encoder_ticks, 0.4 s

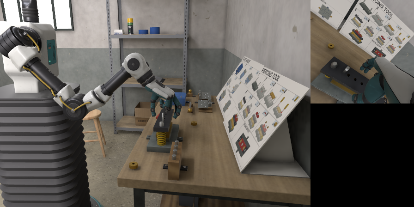R joints 38 1 96 -3 -94 8, 592 -241 108, 1 4 -100, 99 -14 1, 68, tips 15 5 124, 24 87 125, 6 88 126, -10 41 61, -22 40 55. Torso joints 333. Base. Camera 572 -1125 411, -2 96 -28, 100 2 -1
2480,2054,3144,2017,977,2134,68,15,5,124,24,87,125,6,88,126,-10,41,61,-22,40,55,333,0,0,2048

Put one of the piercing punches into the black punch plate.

2500,2055,3149,2017,951,2133,65,15,6,124,24,87,125,6,87,126,-10,41,65,-21,39,59,333,0,0,2048
